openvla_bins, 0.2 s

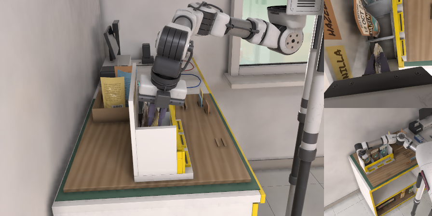R -18 32 867, -19 77 61, 98 12 16, 13. Base. Camera 527, -3 -92 -40

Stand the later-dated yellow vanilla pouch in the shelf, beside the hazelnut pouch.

128 132 131 127 129 126 25 128 128 128
